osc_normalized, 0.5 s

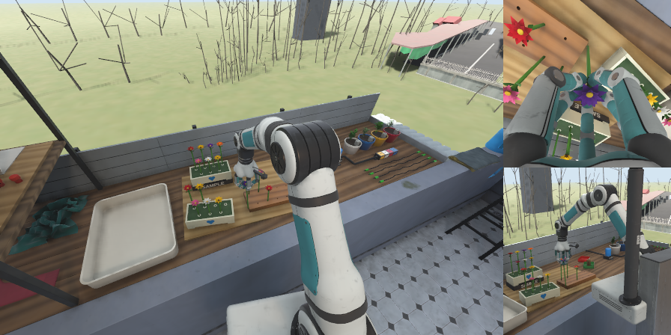R 631 96 208, 0 0 -100, 23 97 0, 12, tips 0 -14 145, 14 -5 145, 8 11 145, -8 11 145, -12 -4 145. Base. Camera 26 174 865, 73 -12 -67, -16 -99 0

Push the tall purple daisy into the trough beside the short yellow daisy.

[0.001, 0.002, 0.006, 0.000, 0.000, 0.000, 1.00, 0.000, 0.040, -0.024, -0.049, 0.018, -0.031, -0.028, -0.050, -0.034, 0.033, -0.047, -0.035, 0.054, 0.017, -0.030, 0.000, 0.000, 0.000]
